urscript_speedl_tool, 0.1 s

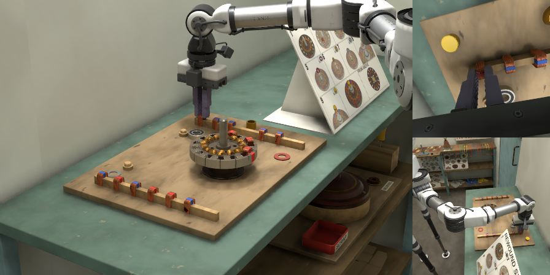R -12 603 1549, 0 100 0, 84 0 -54, 11. Base. Camera 656, 0 40 92, 100 0 0

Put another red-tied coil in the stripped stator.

speedl(in_tool([0.000, 0.000, -0.093, 0.00, 0.00, 0.00]), a=5)
rq_move(255)
set_base([0.000, 0.000, 0.00])
